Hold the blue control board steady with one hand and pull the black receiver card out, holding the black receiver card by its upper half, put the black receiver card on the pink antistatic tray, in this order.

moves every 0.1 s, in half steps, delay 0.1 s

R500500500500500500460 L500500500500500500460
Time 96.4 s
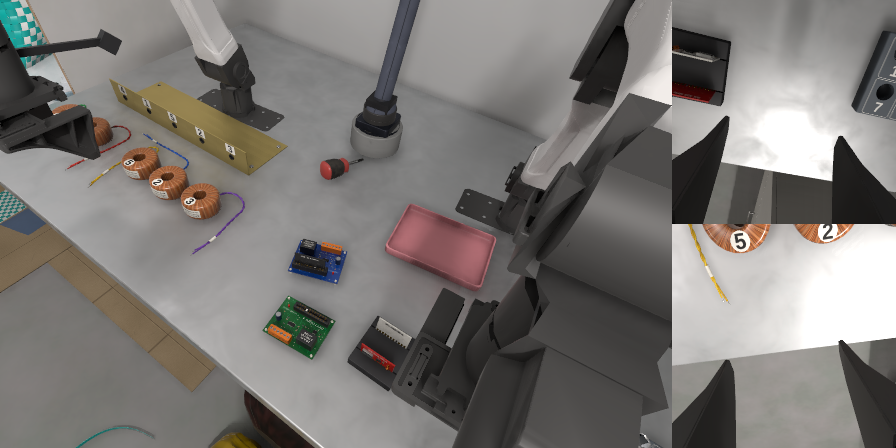C549 R416592354499600493586498449075 L544593282504600503584498446075

R511500496498496499460 L495500506499498502460
R528500489495488497460 L489500515500496504460
R554500479491476496475 L478500532498492508462
R584500467485462495500 L466500548498486514500
R611500458479450492500 L455496562497482521500
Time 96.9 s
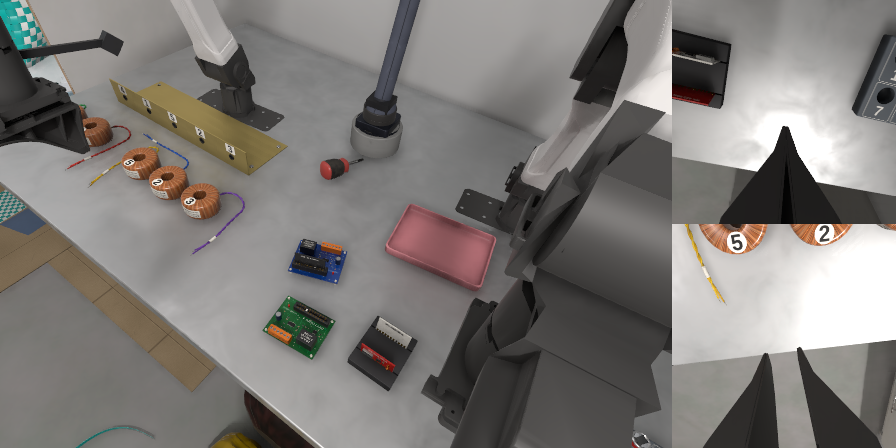C549 R418592354499600493588497452020 L544594283505600504585498447000

R624494450474444490500 L441490567492480525500
R623492446471442491500 L437490567491478529500
R619494446469442490500 L436494565492476531500
R614498448469442490500 L437500563492474531500
R611500449470440488500 L436502560493474532500
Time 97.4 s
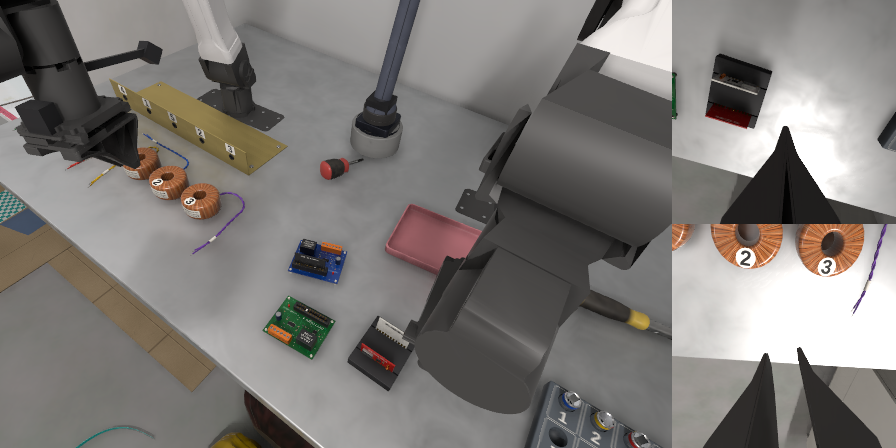C549 R439592347506599486598491480020 L538594295496600502589505454000

R607500452470440488500 L436502556493474532500
R604498450470440488500 L435502553493474532500
R601498451468440487500 L437502552493474532500
R600498453468438487500 L439504548493474532500
R599500456468438487500 L442504548494474531500
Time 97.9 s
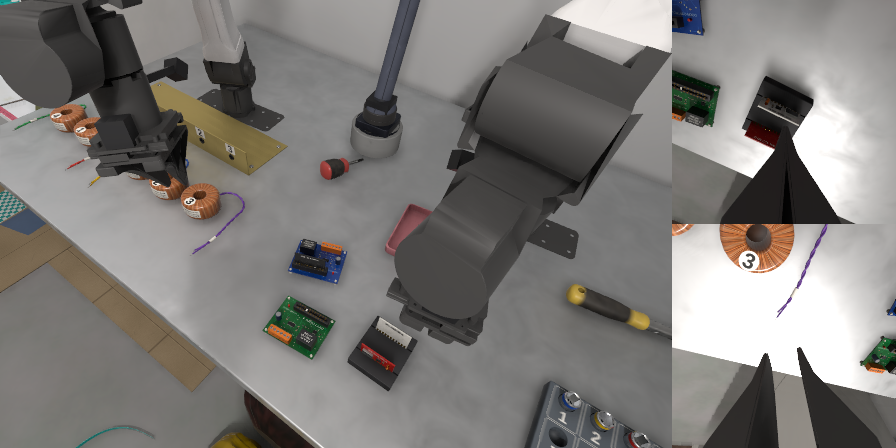C549 R456593340516596478598487513020 L531596305484599498592515464000

R596502457468438487500 L443506546493474532500
R595502459470438488500 L443506544493474532500
R592502460470438488500 L444508542493474532500
R587504462470436488500 L448508539493474532500
R586508464471436486500 L447508537493474532500
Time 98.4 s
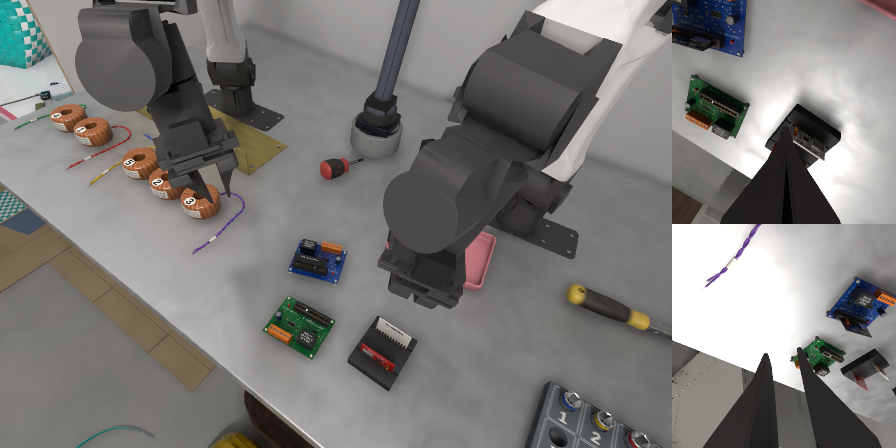C549 R471594334527592472589487544020 L525599313472596492593525474000

R582514464473436487500 L450508534493472532500
R579520465475436488500 L451508532493472532500
R578526466475436488500 L453510529493472532500
R575532467477434489500 L455510525494472531500
R574534471477434489500 L457512521494472531500
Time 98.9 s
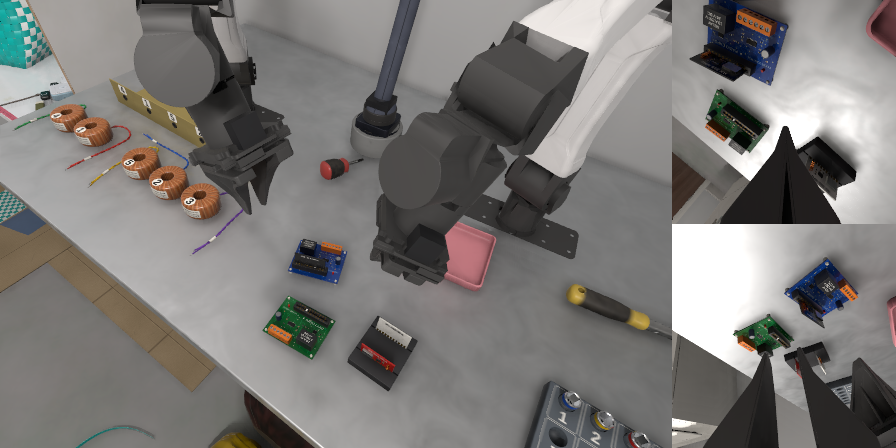C549 R484593330540587470570493571020 L520603320461591486592536484000

R570532474477434489500 L457512520494472531500
R565530476477436487500 L461512517492474530500
R560530478479440488500 L464510514492474530500
R549528481483448490500 L467506509493478528500
R541524484485456490500 L471502501493480523500
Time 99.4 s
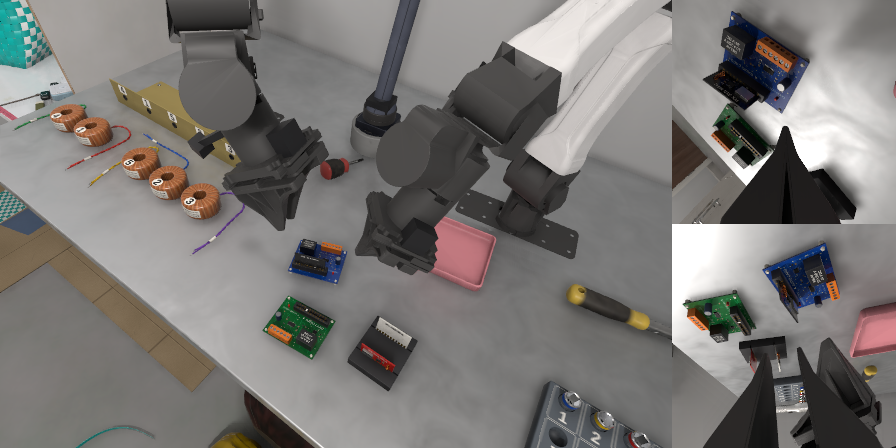C549 R493596326550583475545500589020 L515608325453586479588546493000

R533520487488466492500 L475496497495484520500
R528514489490474493500 L478494494
hold
R518510491 L488494497496494509500
hold
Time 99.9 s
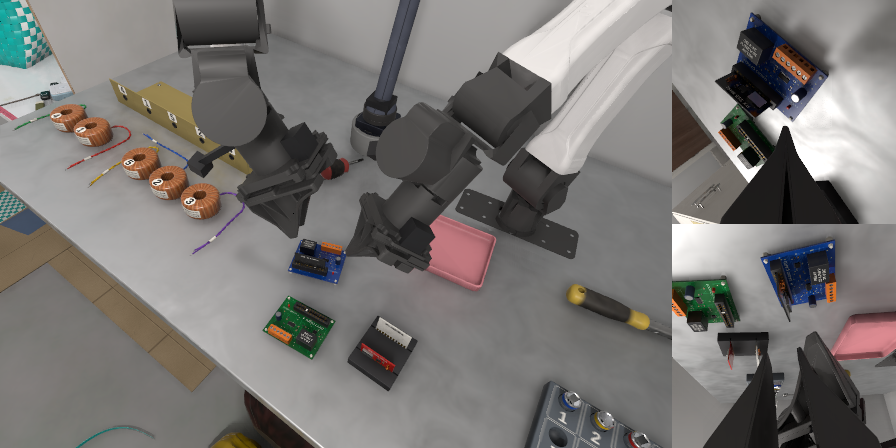C549 R496598325555581478531505595020 L512609325449582474585553498000

hold
L495500502499496506500
R516510490 L475508506501494512500
R518512486497494496500 L454520509505492518500
R522520486499492497500 L442530519510494520500
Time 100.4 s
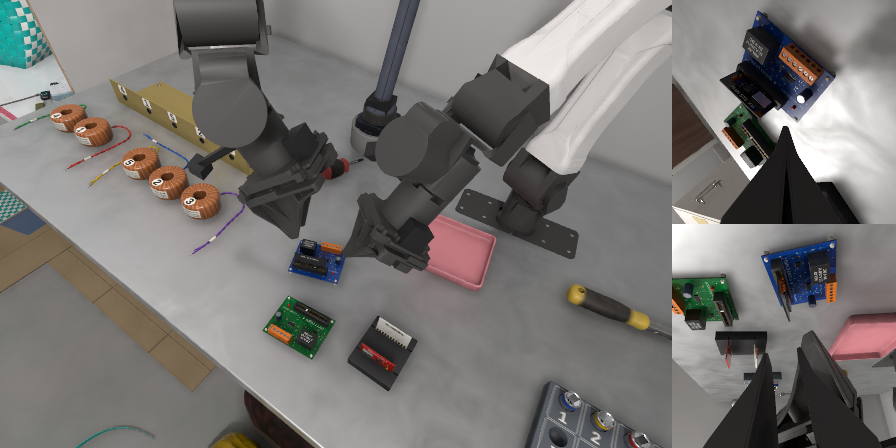C549 R496598325555581478530505595020 L511609325448581473584554499000

R525528485 L440544522512496521500
R527534484502490496500 L456550517511496514500
R527538486502490496500 L475548510506496510500
R524540492505490498500 L484540506504496506500
R521542497508490497500 L496536505501498503500
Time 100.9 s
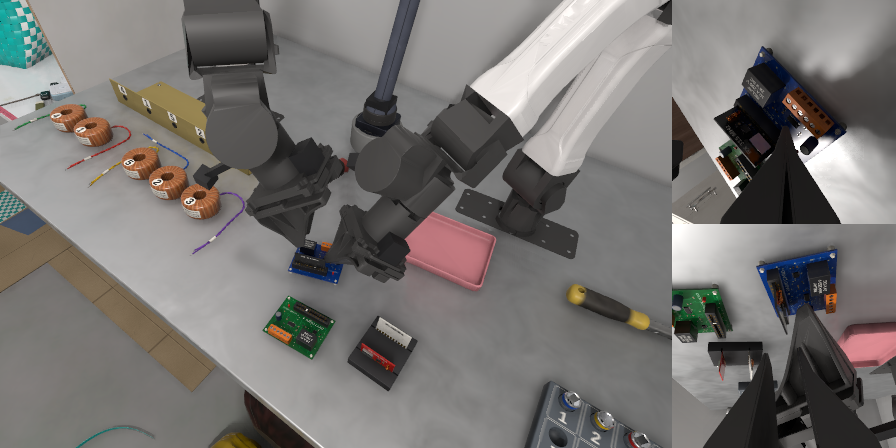C549 R498603325555581482527503596020 L505617327444579475581558503000

R521548499508492497500 L517546510504498491500
R519554498505496498500 L549568519508500475500
R517554497504498497500 L580590527512500457500
R515550496 L612612536514500443500
R513546502503498499500 L640632545518500426500
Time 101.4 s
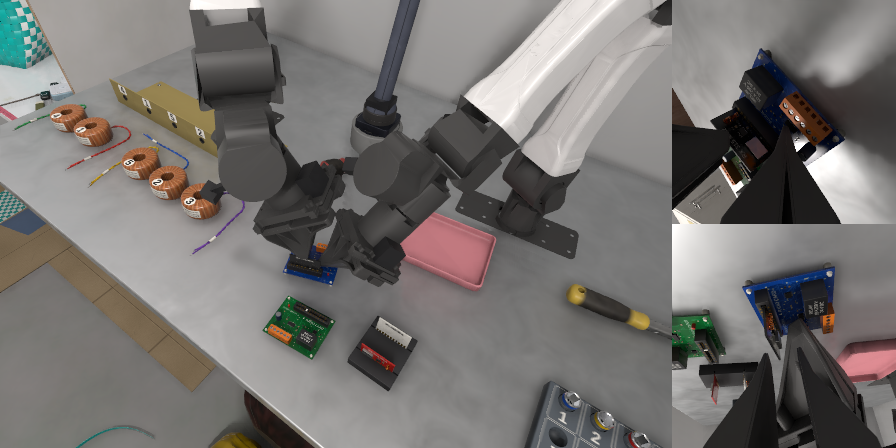C549 R499609325555582486526500597020 L503617327441577474579562503000

R508542506 L665646553520502416500
L670648553521502415500
L668646552
hold
L667644554520502416500
hold
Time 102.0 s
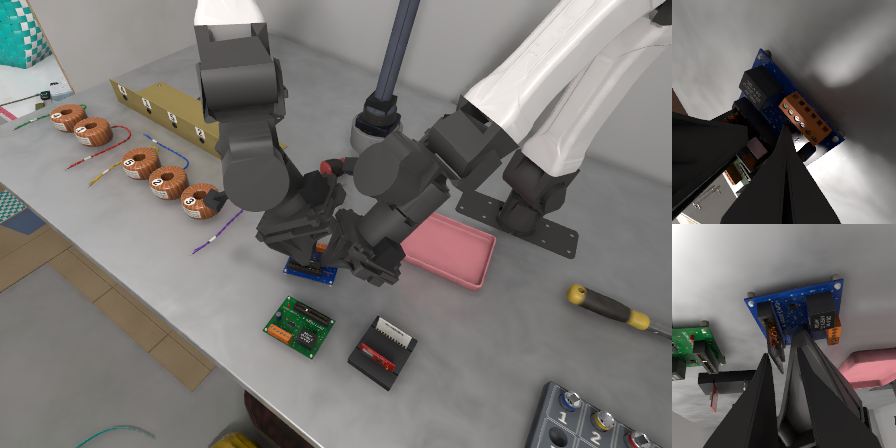C549 R500612325555582486525500597020 L503617327441577474579562503000

R505522507
R496512500505498498500
R487504496
R485502495
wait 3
R497504496
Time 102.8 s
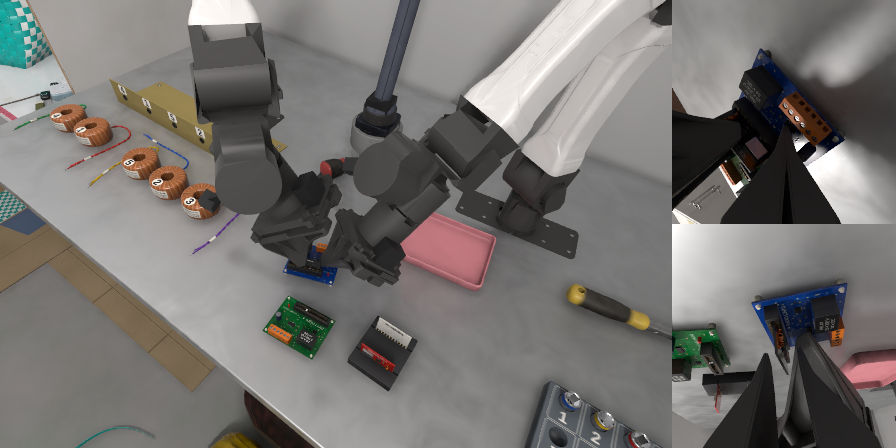C549 R498611324555582486525499597020 L503617327441577474579562503000

R495506496505498498500
R494506495
hold
hold
hold
R501506498504498497480
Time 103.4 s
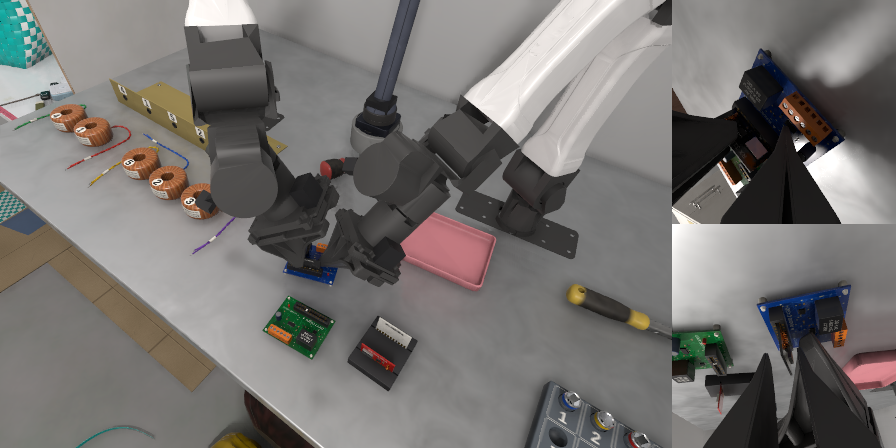C549 R497612324555583487525499597020 L503617327441577474579562503000

hold
hold
hold
R503502495500500496500
R507484490494498490500
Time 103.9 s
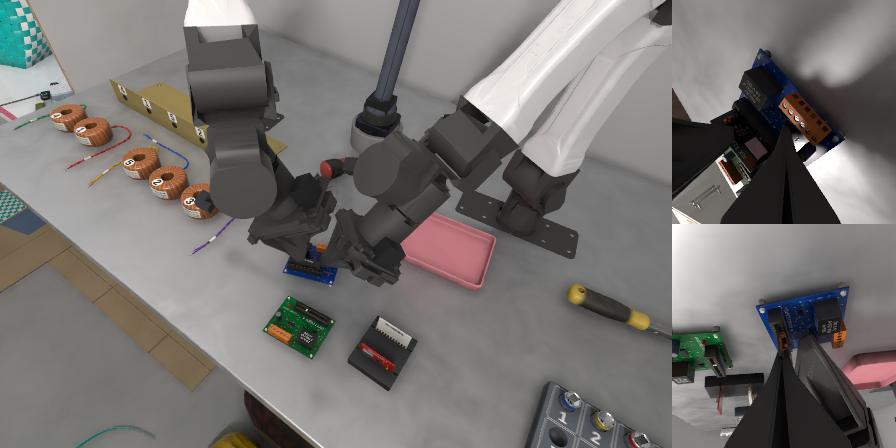C549 R497612324555583488525498597000 L503617327441577474579562503000

R513464482484498481500
R518446476478496472500
R523430471472496462500
R523428471469496458500
R521426470468496460500
R517430473473496465500
R514436476476496471500
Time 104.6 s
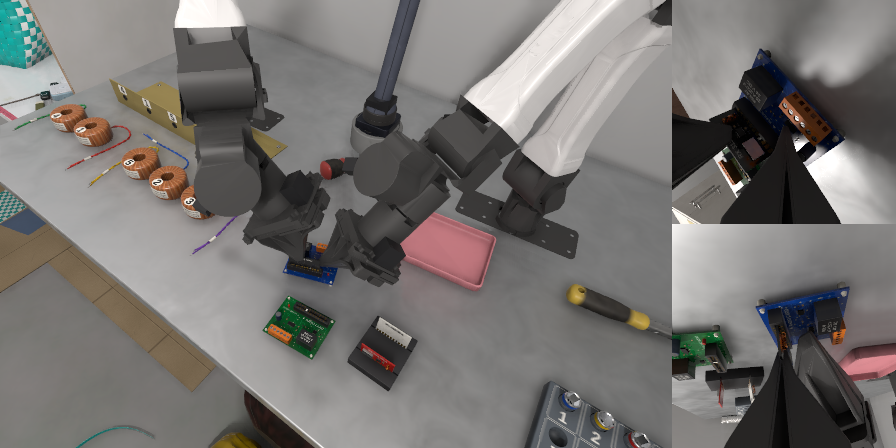C549 R497611324561578486525499597000 L503617327441577474579562503000

R514446480484498483500
R512456484491500496500
R514460485494500504500
R513460486496500509500
R511458485498500514500
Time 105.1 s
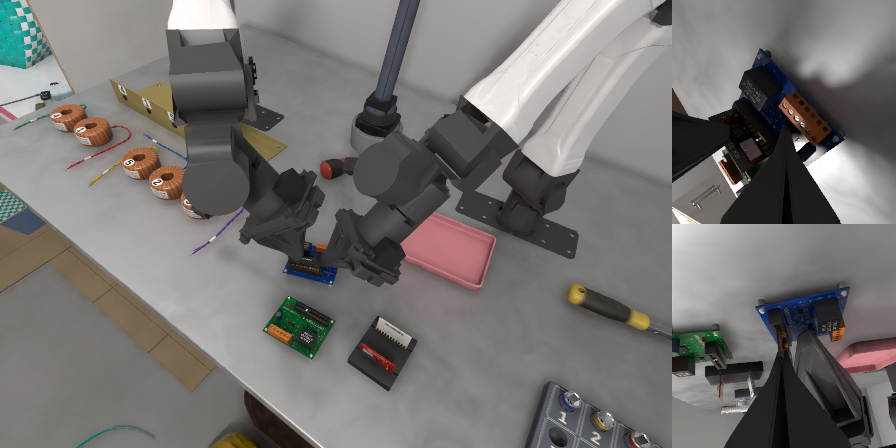C549 R497611324563576485525499597000 L503617327441577474579562503000

R510458485498500517500
R510458485498500514500
R512458484497500512500
R512454484496500509500
R513456482493500505500
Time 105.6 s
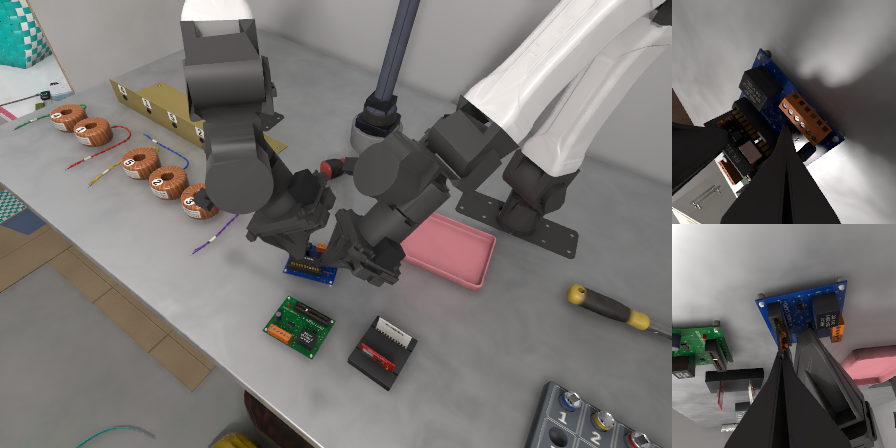C549 R497610324555582487525498597000 L503617327441577474579562503000

R511466485
hold
hold
hold
R490488511502500501500 L637624543518502431500
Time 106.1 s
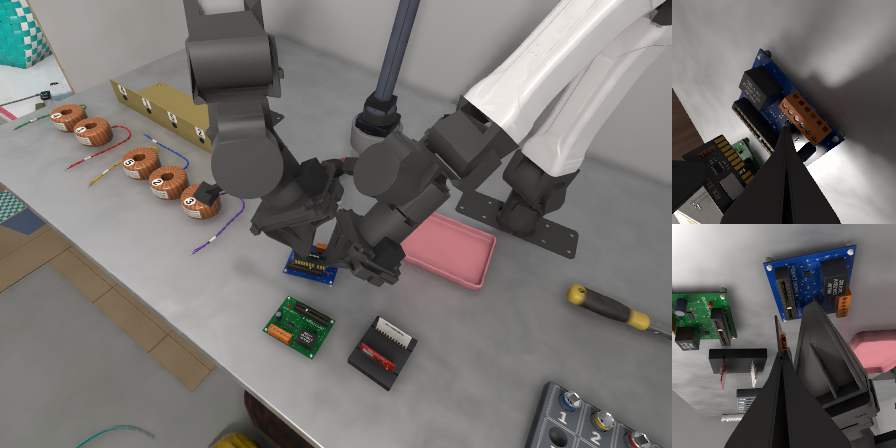C549 R499605322555582485524502597000 L503617327441577474579562503000

R482482518501500498500 L605602535513502444500
R475472524 L576580526511502459500
R471460528 L550556520507502472500
R473442529500500496500 L527532513505502485500
R479430525501502494500 L510508507503502495500
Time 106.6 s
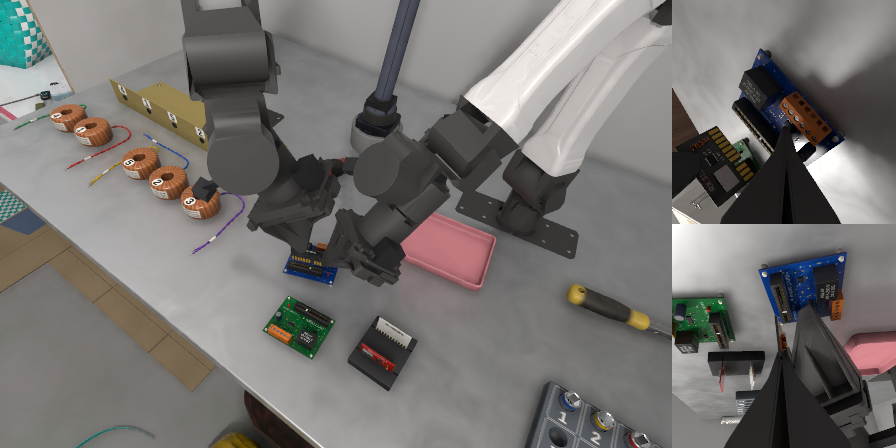C549 R497604323555582485525501597000 L503617327441577474579562503000

R496442527508504493500 L511484505504504497500
R512460530515504492500 L516460503503504499500
R526466528520504490500 L534442499
R539468525523508489500 L556426489501502498500
R560474527531510486500 L578414471
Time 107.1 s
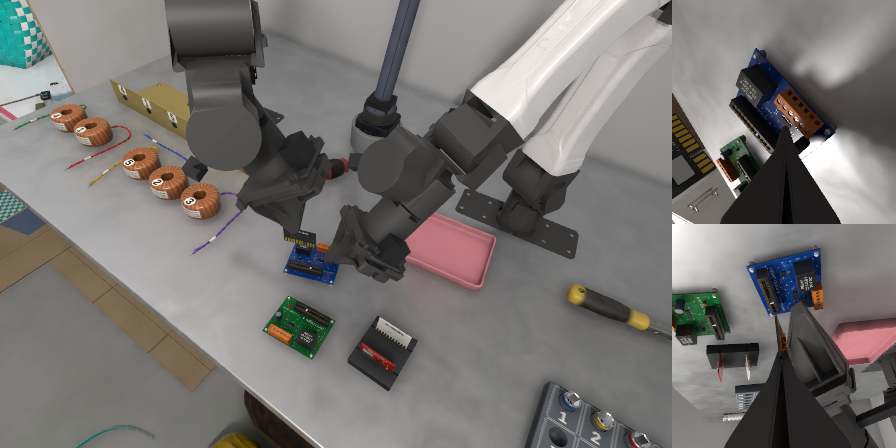C549 R495599327556582487526497596000 L506615328442578475580560503000

R585484530538514485500 L603416456
R620502536548516483500 L626432450
R647516541556518480500 L641450450
R664524541560520480500 L649462454
R673530536560522480500 L649468458
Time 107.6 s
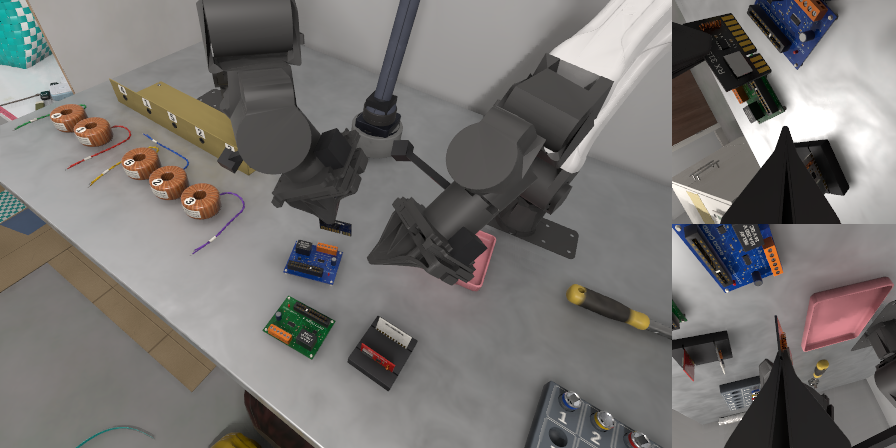C549 R509597329562579497530480593000 L522602317442575470577563508000

R675536533560524480500 L645470461
R671540531560524480500 L639470460
R656542526558524481500 L623472466
R638540517552524480500 L604478472
R612534512542520482500 L579484483
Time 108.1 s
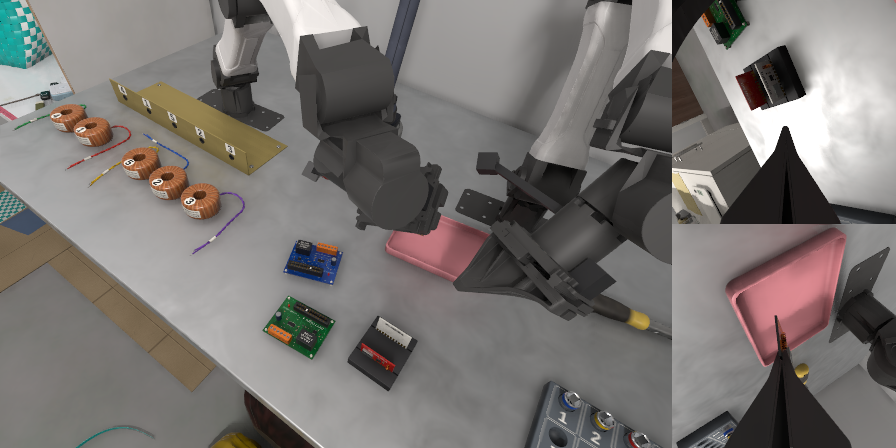C549 R536604335569571514533451581000 L546597305443577472578562512000

R585528508531516486500 L557488492
R563518503521512488500 L533488500
R545510499
hold
hold
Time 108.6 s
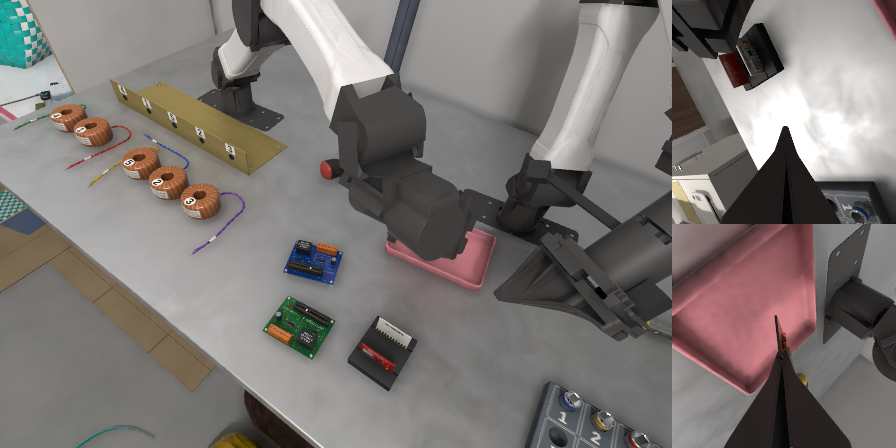C549 R547608337574565520536438570000 L555596303441577478578562508000

hold
R517506497
R518506500
R523506507499500493500
R531510515498498490500
R529530523502498492500
